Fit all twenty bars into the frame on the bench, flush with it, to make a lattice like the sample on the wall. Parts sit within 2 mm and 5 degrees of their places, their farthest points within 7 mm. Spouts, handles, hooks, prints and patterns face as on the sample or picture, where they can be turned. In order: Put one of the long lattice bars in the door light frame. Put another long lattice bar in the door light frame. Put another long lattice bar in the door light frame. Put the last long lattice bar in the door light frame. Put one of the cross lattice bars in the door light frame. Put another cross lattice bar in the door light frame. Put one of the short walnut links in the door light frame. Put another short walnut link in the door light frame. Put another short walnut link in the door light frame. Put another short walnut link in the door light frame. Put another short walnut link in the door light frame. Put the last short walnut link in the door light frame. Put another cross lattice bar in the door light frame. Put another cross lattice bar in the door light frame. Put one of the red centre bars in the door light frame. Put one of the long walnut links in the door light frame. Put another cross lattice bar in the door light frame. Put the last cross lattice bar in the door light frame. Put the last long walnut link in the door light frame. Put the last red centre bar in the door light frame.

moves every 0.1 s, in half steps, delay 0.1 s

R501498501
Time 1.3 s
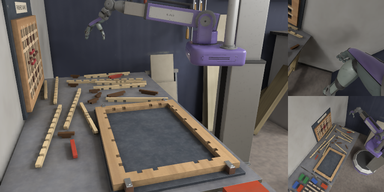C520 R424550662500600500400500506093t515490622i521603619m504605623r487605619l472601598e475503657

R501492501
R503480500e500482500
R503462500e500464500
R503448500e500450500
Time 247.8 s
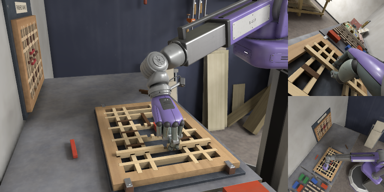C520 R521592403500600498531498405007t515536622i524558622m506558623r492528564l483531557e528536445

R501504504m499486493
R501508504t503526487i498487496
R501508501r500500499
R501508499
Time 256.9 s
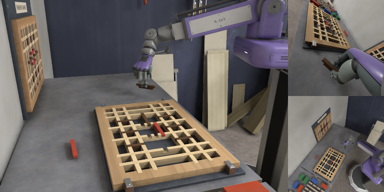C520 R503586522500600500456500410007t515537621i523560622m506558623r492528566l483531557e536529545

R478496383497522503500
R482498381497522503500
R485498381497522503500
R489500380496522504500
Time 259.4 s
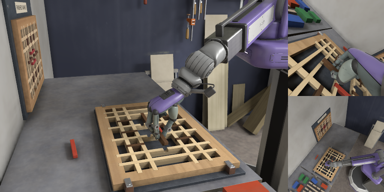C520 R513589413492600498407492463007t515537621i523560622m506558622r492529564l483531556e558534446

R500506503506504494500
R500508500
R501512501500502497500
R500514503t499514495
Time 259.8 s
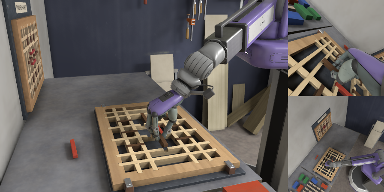C520 R513591413495600501406495465007t515537621i523560622m506558622r492529564l483531556e557535444

R500514503
hold
R501506501
hold
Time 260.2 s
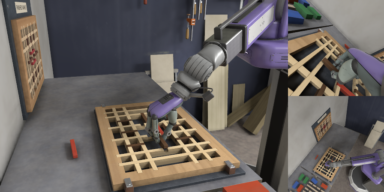C520 R513593413495600500406495465007t514536621i523560622m506558622r492529564l483531556e556537444

hold
hold
R500504503503500500500t501522490i499489497m499486493l501500501
R500504503504500501500t502527487i498487496m499484492
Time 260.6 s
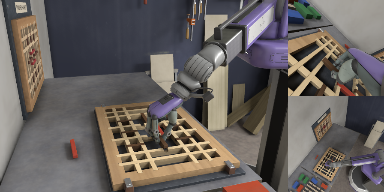C520 R513593413495600500406495465007t514537621i523560622m506558622r492529564l483531556e556537444

R500506503504500501500t502527486i498486495m500483491
R501508504504500501500
R500510503504500501500
R500512503504500501500
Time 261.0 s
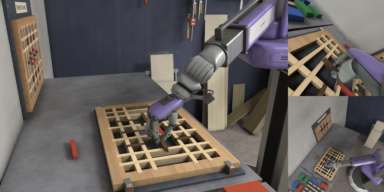C520 R513594413494600503406496465006t514538621i523560622m502557622r492529564l483531556e557537443

R500516503507500501500
R500520503507500501500
R500518503
R500516503503500500500t505528486i498486496m503485493
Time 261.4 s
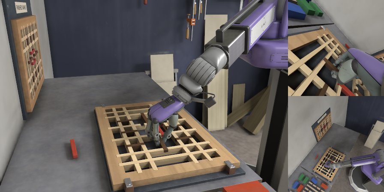C520 R513595413493600507407496465006t514538620i523559622m502557622r492529564l483531556e557538441

hold
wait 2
R500516506t505530484i498485495m505484492
R500518506499500501500i498484495
R500520506
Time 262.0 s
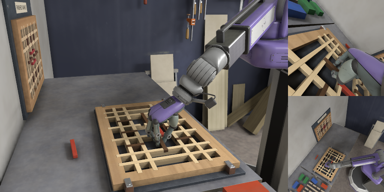C520 R513595413492599508407496464006t514538620i523560622m500557622r492529564l483531556e557539441

R499522504
R499522504
hold
hold
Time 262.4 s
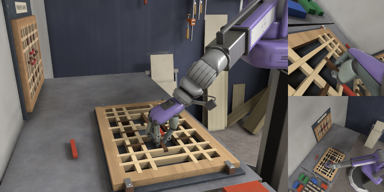C520 R513596413492599507407495464005t514538620i523559622m500557623r492529564l483531556e558540441

R500508500507502501500
R500502497514502503500
R501500496518500504500
R503498497517500506500
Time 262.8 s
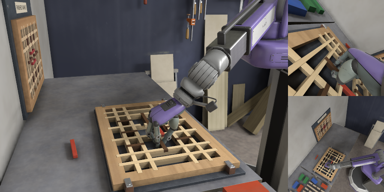C520 R513596413491599513406496465006t514538620i523559622m500557623r492529564l483531556e558540439

R503498497516500504500
R501496499516500504500
R501494499516498504500
R503492497514500506500
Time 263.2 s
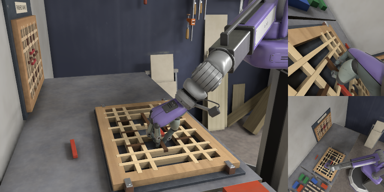C520 R513596413488597523407497464006t514538620i523559622m500557623r492529564l483531556e559540434

hold
R501494499504500501500
Rt506531483i498485495
hold
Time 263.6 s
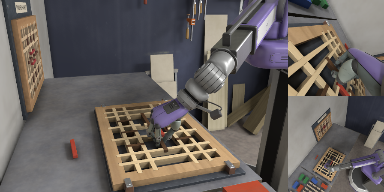C520 R514595412486595528407497464006t514537621i523559622m500557623r492529564l483531556e560540431

hold
R501500501
R501504501
R501506501
R501510501
R501512501
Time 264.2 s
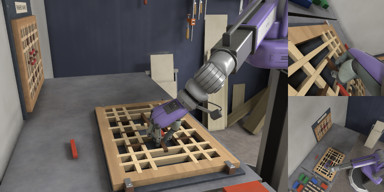C520 R514595412486595528407497464006t515538621i524559622m500557623r492529564l483531556e559540431

R501512501
R500512503494500497500
R499514504487500496500
hold
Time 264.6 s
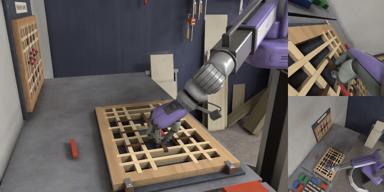C520 R513596412487596525407497464006t515537621i524559622m500557623r492529564l483531556e559540432

hold
hold
R500506503t502517493i499492498m504491496r500500499
R501500504t500501500i500501500m500501500r500500501l499500500
R500498503t500499500r499500500l499500500
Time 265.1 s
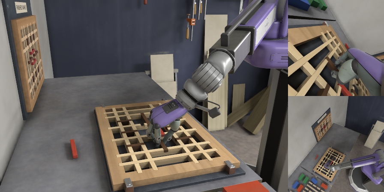C520 R513596413487597522407496464006t515537621i524559622m501557623r492529564l483531556e559540434

R500496503t500501500i500499500m499499500r500500499l501500500
Rt500500499i500499500m499499500r500500499l501500500
Rr500500501l501500501
Rt500497499i499503500m500504499r500500503l500500502
Rt500496500i499504501
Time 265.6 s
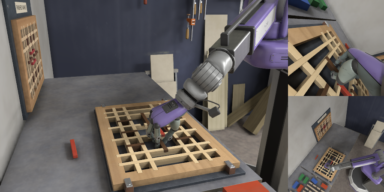C520 R513596413488597522407497464010t515535621i524561623m500559624r492529565l483531556e559540434

Rl500500502
R501494501t500499501i500501500m503501500r500500503l500500502
R501476501t500500501m504501500r499501506l500500508
R496458501r499502508l499501507
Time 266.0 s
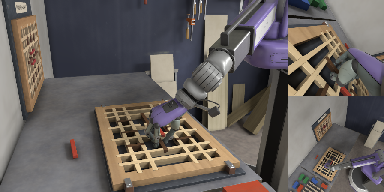C520 R513596413488597523407497464017t515531621i523564623m501563623r492529568l483531559e559539434

R466452500496498499500m503500500r499502507
R434458499493498496500t500497500i501502500m502503500r500501503l499501504
R405472497490498493500r500501502l500501505
R392484495489498494500i500502500m501502500
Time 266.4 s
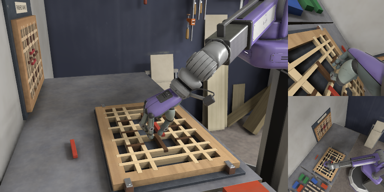C520 R507588413489597520407497464018t515531622i523564623m505564623r491531576l482532566e553533435

R385492494489498494500l500500502
R387496495489498494500r500500501l500500501
R387498495489498494500l500500501
R384500495487498496500
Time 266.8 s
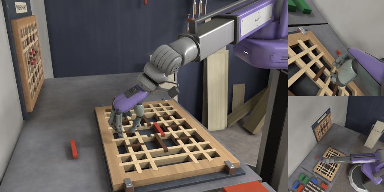C520 R488586411493599514407499463022t515529621i524566623m506566623r491531578l482532569e531531435

R385502494487498496500
R390506495487496496500
R402510497489496494500
R418516498490498496500
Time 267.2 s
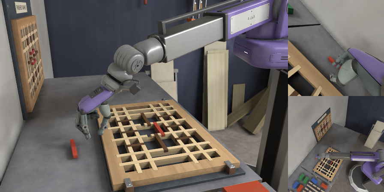C520 R463586409497600505408500461022t515529621i523566623m506566623r491531578l482532570e508531436

R443522498
R469524500497500500500
R490516501
R497504503
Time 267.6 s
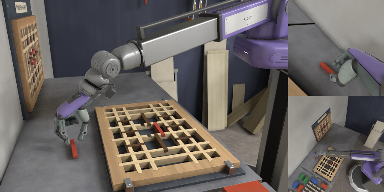C520 R450591409500600501408500460022t515529621i523566623m506566623r491531578l482532570e495535437

hold
hold
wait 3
R503496500
hold
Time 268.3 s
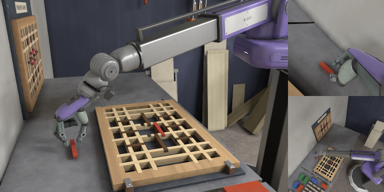C520 R449592409500600501408500460022t515529621i523566623m506566623r491531578l482532570e494536437

hold
hold
R503512503
R503526503t500501500i500499500m500499500
R503528503t500504501i500495500m500495500
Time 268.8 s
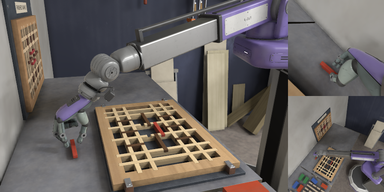C520 R450593409500600501408500460022t515529621i523566623m506566623r491531578l482532570e494537437

R501518501
R503506503499500499500t500504500i500495499m500495500
R501500501t500505500i500496499m500495500
Rt500505499m500495500
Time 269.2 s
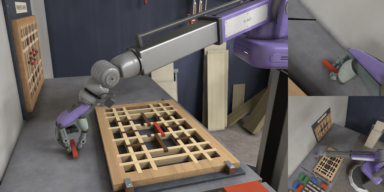C520 R450597409500600500408500460012t515533622i523560622m506560623r491531578l482532570e494541437

Rt500502500i500499500m500495500
Rt500499500m500500499
Rm500501499
Ri500498499
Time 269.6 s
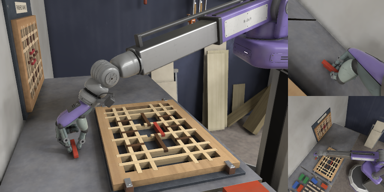C520 R450597409500600500408500460011t515533623i524559622m506558623r491531578l482532570e494541437

Ri500496499
Ri500499499
Rt501507498i500504501m500499500r500500499
Rt502512496i499502500m500496498r500499496l501500498
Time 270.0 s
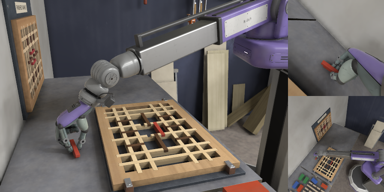C520 R450597409500600500408500460011t514533623i524558622m506559623r491531578l482532570e494541437

Rt502513496i499498500m499495498l502499496
Rt501509497i499494499m499494498r500499496
R501486501t501513495i499491498m499491496r500499496l502499496
R501466501t501514494i499491497r500499496l501499496
